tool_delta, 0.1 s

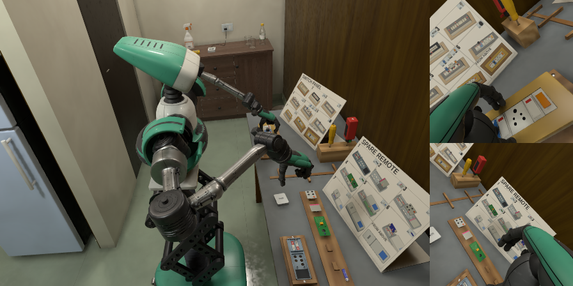R 190 676 752, 1 100 0, 91 -1 41, 66, tips 16 6 125, 23 87 126, 6 87 126, -10 40 66, -21 39 60. L 207 911 1415, 0 100 -1, -100 0 -1, 55, tips 15 -11 124, 24 -82 125, 7 -82 125, -10 -40 67, -21 -39 59. Base. Camera 993, -6 56 83, 99 10 0

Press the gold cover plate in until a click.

R500500500500500500501t500500500i500500500m500500500r500500500l500500500 L500501502500500500499t500500500i500500501m500499501r500500500l500500500 B500500500
